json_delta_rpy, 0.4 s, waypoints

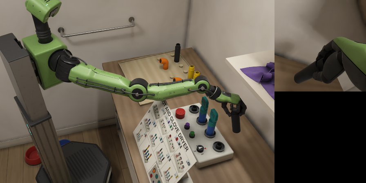R 618 -730 238, 14 -40 -91, 66 -64 38, 29, tips 15 23 124, 24 67 125, 6 68 125, -10 43 56. Base. Camera -264 -1202 1187, 43 61 -67, 81 -59 -2

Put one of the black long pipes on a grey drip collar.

{"arm": {"position": {"x": -60.2, "y": -13.3, "z": -8.6}, "rotation": {"roll": 8.4, "pitch": 6.1, "yaw": -9.5}, "grip": 0.15, "thumb": {"thumb_x": 2.5, "thumb_y": 33.0, "thumb_z": -11.5}, "index": {"index_x": -3.1, "index_y": -17.0, "index_z": -5.5}, "middle": {"middle_x": -0.4, "middle_y": -16.0, "middle_z": -6.5}, "ring": {"ring_x": 0.0, "ring_y": 0.1, "ring_z": 0.0}}}
